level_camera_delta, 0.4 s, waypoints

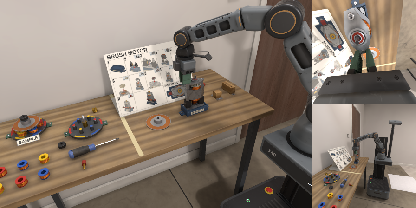R 99 460 864, 2 100 -1, 30 -1 -95, 14. Base. Camera 634, -3 56 83, 100 6 0

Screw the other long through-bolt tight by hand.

R508501492498392501486 B500500500
